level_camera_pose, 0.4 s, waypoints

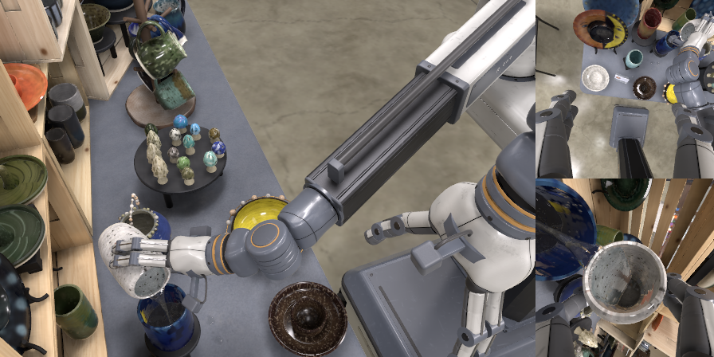R -206 679 385, -89 42 15, -45 -86 -25, 70, tips 0 -44 145, 12 43 146, -12 44 146. L 153 442 215, -25 97 -1, -43 -10 90, 126, tips 0 75 145, 12 -74 147, -12 -74 147. Camera 904, 0 77 64, 100 -1 0
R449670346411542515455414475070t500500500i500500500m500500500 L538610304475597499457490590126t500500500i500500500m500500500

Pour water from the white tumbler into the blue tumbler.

R450668345409538517458414472055t500537490i500469494m500469494
